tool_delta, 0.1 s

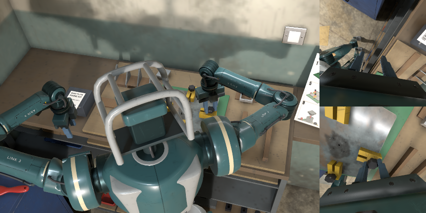R 108 1175 981, 3 99 -10, 95 0 30, 28. L -435 1059 825, 0 100 0, 5 0 100, 48. Base. Camera 1280, -7 76 65, 100 9 0

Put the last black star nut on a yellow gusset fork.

R500501500505501555472 L500500500 B500500500
